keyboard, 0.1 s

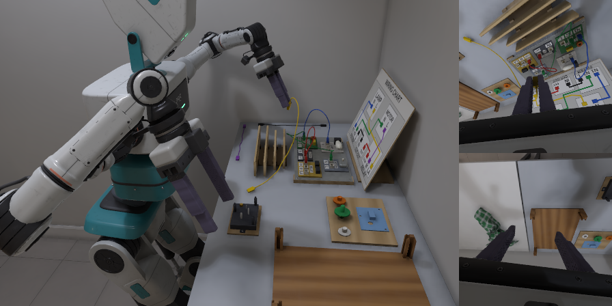R -42 423 567, 41 90 -13, 31 0 95, 89. L 177 464 1225, 40 88 -24, 50 1 87, 12. Base. Camera 699, -2 47 88, 100 5 0

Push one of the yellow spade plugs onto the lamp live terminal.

L> d15 f14 w10 k1 q3 l1 x12
